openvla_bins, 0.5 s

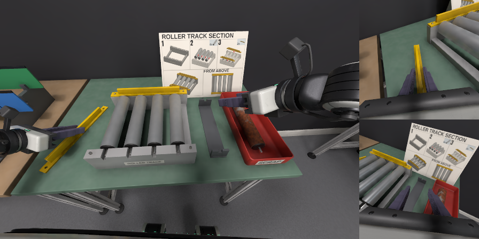R 169 -65 427, -29 -9 95, 92 -30 26, 61. L -416 40 533, 22 -10 97, 96 21 -19, 26. Base. Head 2 49. Camera 1254, 0 -66 -75

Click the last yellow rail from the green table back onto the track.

128 128 128 128 128 128 122 128 120 118 128 128 128 1 128 128 128 128 128
